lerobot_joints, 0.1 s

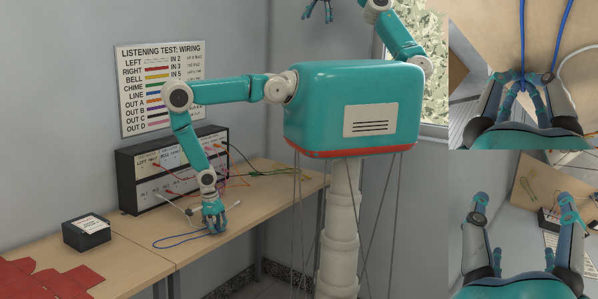R joints 136 27 -87 28 124 -115 -62, 480 -90 1488, 14 10 -98, -17 98 7, 126, tips 0 -73 123, 72 0 123, 0 72 123, -72 0 123. L joints -3 94 -85 118 -5 -14 -26, 34 470 774, 4 -17 -98, 51 85 -13, 12, tips 0 12 123, 13 0 123, 0 -13 124, -13 0 124. Torso joints 549. Base. Camera -1316 776 1485, 93 -23 -29, -24 -97 -1
{"right_j1.pos": 135.7, "right_j2.pos": 27.1, "right_j3.pos": -87.4, "right_j4.pos": 27.9, "right_j5.pos": 123.7, "right_j6.pos": -114.7, "right_j7.pos": -62.0, "right_grip.pos": 100, "right_thumb_x.pos": 0.0, "right_thumb_y.pos": -72.6, "right_thumb_z.pos": 123.2, "right_index_x.pos": 72.4, "right_index_y.pos": 0.0, "right_index_z.pos": 123.3, "right_middle_x.pos": 0.0, "right_middle_y.pos": 72.4, "right_middle_z.pos": 123.3, "right_ring_x.pos": -72.4, "right_ring_y.pos": 0.0, "right_ring_z.pos": 123.3, "left_j1.pos": -3.1, "left_j2.pos": 94.0, "left_j3.pos": -85.4, "left_j4.pos": 117.7, "left_j5.pos": -5.0, "left_j6.pos": -13.7, "left_j7.pos": -26.0, "left_grip.pos": 9, "left_thumb_x.pos": 0.0, "left_thumb_y.pos": 11.8, "left_thumb_z.pos": 123.0, "left_index_x.pos": 12.6, "left_index_y.pos": 0.0, "left_index_z.pos": 123.1, "left_middle_x.pos": 0.0, "left_middle_y.pos": -13.4, "left_middle_z.pos": 124.0, "left_ring_x.pos": -13.1, "left_ring_y.pos": 0.0, "left_ring_z.pos": 123.9, "t1.pos": 548.8, "forward.pos": 0.0, "left.pos": 0.0, "turn_left.pos": 0.0}

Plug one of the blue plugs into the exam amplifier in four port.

{"right_j1.pos": 135.7, "right_j2.pos": 27.0, "right_j3.pos": -87.4, "right_j4.pos": 27.7, "right_j5.pos": 123.7, "right_j6.pos": -114.8, "right_j7.pos": -62.1, "right_grip.pos": 100, "right_thumb_x.pos": 0.0, "right_thumb_y.pos": -72.5, "right_thumb_z.pos": 123.2, "right_index_x.pos": 72.3, "right_index_y.pos": 0.0, "right_index_z.pos": 123.3, "right_middle_x.pos": 0.0, "right_middle_y.pos": 72.3, "right_middle_z.pos": 123.3, "right_ring_x.pos": -72.3, "right_ring_y.pos": 0.0, "right_ring_z.pos": 123.3, "left_j1.pos": -3.2, "left_j2.pos": 93.9, "left_j3.pos": -85.3, "left_j4.pos": 117.5, "left_j5.pos": -5.0, "left_j6.pos": -13.6, "left_j7.pos": -25.9, "left_grip.pos": 9, "left_thumb_x.pos": 0.0, "left_thumb_y.pos": 12.7, "left_thumb_z.pos": 123.0, "left_index_x.pos": 7.6, "left_index_y.pos": 0.0, "left_index_z.pos": 123.1, "left_middle_x.pos": 0.0, "left_middle_y.pos": -13.2, "left_middle_z.pos": 123.5, "left_ring_x.pos": -13.0, "left_ring_y.pos": 0.0, "left_ring_z.pos": 123.4, "t1.pos": 548.7, "forward.pos": -0.2, "left.pos": 0.1, "turn_left.pos": 0.0}
